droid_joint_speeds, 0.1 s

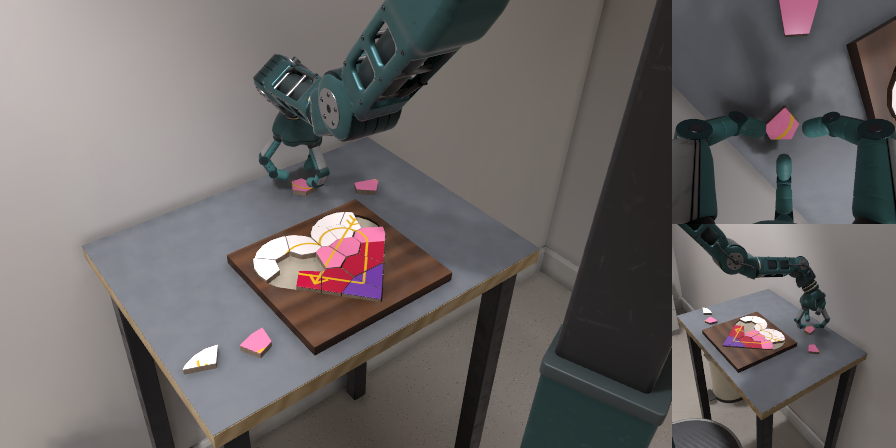R joints 28 33 48 -36 -60 -115, 506 -283 27, 0 1 -100, -18 98 1, 45, tips 0 -31 136, 27 16 136, -27 16 136. Torso joints 768. Base. Camera -137 568 731, 44 -66 -61, -83 -55 0

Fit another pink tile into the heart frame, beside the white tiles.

[0.00, 0.03, -0.07, -0.01, 0.03, 0.03, 0.69, 0.000, 0.000, 0.000, 0.000, 0.000, 0.000, 0.000, 0.000, 0.000, 0.000, 0.000, 0.000, 0.00]
